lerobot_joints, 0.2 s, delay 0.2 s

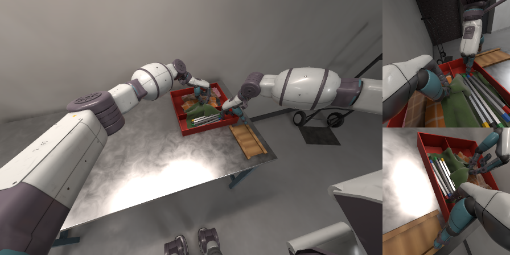R joints 86 69 -91 109 71 -58 2, 586 -378 54, -24 -30 -92, 72 58 -38, 85, tips 21 -13 152, 21 129 153, 9 54 93. L joints 88 1 -85 47 119 -60 -50, 743 -252 81, -30 -15 -94, -9 99 -13, 0, tips 20 -48 151, 25 -66 153, 8 -56 79. Torso joints 512. Base. Head -14 54. Camera 164 -18 673, 56 -14 -81, -25 -97 0
{"right_j1.pos": 86.5, "right_j2.pos": 69.4, "right_j3.pos": -90.6, "right_j4.pos": 108.5, "right_j5.pos": 70.5, "right_j6.pos": -57.9, "right_j7.pos": 2.2, "right_grip.pos": 71, "right_thumb_x.pos": 21.2, "right_thumb_y.pos": -13.4, "right_thumb_z.pos": 151.9, "right_index_x.pos": 21.4, "right_index_y.pos": 129.5, "right_index_z.pos": 152.8, "right_middle_x.pos": 8.8, "right_middle_y.pos": 54.1, "right_middle_z.pos": 92.6, "left_j1.pos": 88.4, "left_j2.pos": 1.2, "left_j3.pos": -85.1, "left_j4.pos": 46.8, "left_j5.pos": 118.8, "left_j6.pos": -59.8, "left_j7.pos": -50.4, "left_grip.pos": 0, "left_thumb_x.pos": 19.9, "left_thumb_y.pos": -48.0, "left_thumb_z.pos": 151.5, "left_index_x.pos": 25.3, "left_index_y.pos": -66.2, "left_index_z.pos": 153.3, "left_middle_x.pos": 8.5, "left_middle_y.pos": -55.8, "left_middle_z.pos": 78.7, "t1.pos": 511.6, "forward.pos": 0.0, "left.pos": 0.0, "turn_left.pos": 0.0, "pan.pos": -14.3, "tilt.pos": 54.5}

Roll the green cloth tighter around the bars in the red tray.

{"right_j1.pos": 86.4, "right_j2.pos": 69.2, "right_j3.pos": -90.5, "right_j4.pos": 108.7, "right_j5.pos": 70.4, "right_j6.pos": -58.0, "right_j7.pos": 2.5, "right_grip.pos": 71, "right_thumb_x.pos": 21.2, "right_thumb_y.pos": -13.6, "right_thumb_z.pos": 152.1, "right_index_x.pos": 22.4, "right_index_y.pos": 130.5, "right_index_z.pos": 152.7, "right_middle_x.pos": 8.8, "right_middle_y.pos": 54.1, "right_middle_z.pos": 92.4, "left_j1.pos": 88.4, "left_j2.pos": 1.2, "left_j3.pos": -85.0, "left_j4.pos": 46.8, "left_j5.pos": 118.8, "left_j6.pos": -59.7, "left_j7.pos": -50.4, "left_grip.pos": 0, "left_thumb_x.pos": 24.8, "left_thumb_y.pos": -75.5, "left_thumb_z.pos": 139.8, "left_index_x.pos": 30.0, "left_index_y.pos": -40.7, "left_index_z.pos": 141.0, "left_middle_x.pos": 8.5, "left_middle_y.pos": -55.8, "left_middle_z.pos": 78.7, "t1.pos": 511.6, "forward.pos": 0.0, "left.pos": 0.1, "turn_left.pos": 0.0, "pan.pos": -14.2, "tilt.pos": 54.5}
